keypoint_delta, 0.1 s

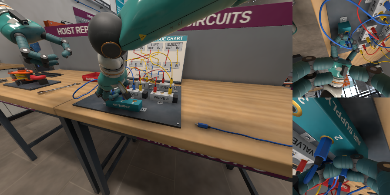R -124 156 352, -25 76 60, -74 26 -62, 0, tips 0 -8 130, 12 -2 128, -12 13 132. L -262 25 328, 75 67 -3, 31 -31 90, 20, tips 0 19 129, 12 -18 131, -12 -18 130. Base. Head 0 26. Camera 1058, 0 43 90, 100 0 0

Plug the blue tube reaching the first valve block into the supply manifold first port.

R497506504512515486506516479t500517486i500492493m500482490 L500500500498501497501498505t500500500i500500500m500500500 B500500500
